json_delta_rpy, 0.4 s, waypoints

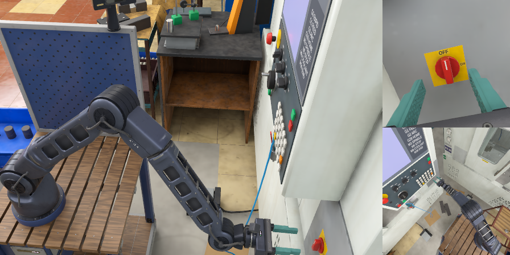R 339 870 1061, 2 100 0, 100 -2 0, 60. Camera 931 606 2042, -74 -7 -67, -9 100 0

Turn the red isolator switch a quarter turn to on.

{"arm": {"position": {"x": 1.2, "y": 60.7, "z": -10.2}, "rotation": {"roll": 0.0, "pitch": 0.0, "yaw": 0.9}, "grip": 0.36}}
